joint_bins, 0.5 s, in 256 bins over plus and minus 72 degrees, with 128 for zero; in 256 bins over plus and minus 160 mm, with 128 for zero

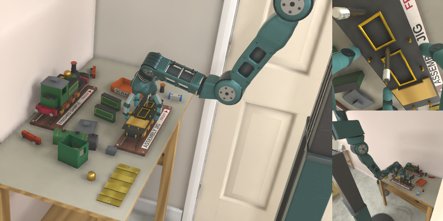R joints 6 15 84 -33 -74 -122, 506 -100 62, 3 1 -100, -49 87 -1, 99, tips 0 -54 152, 53 31 152, -50 29 153. Torso joints 833. Base. Camera 143 1373 1013, 15 -84 -52, -96 -25 12

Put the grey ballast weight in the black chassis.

128 128 127 128 129 128 220 128 120 128 140 135 129 120 133 128 128 128 128 128
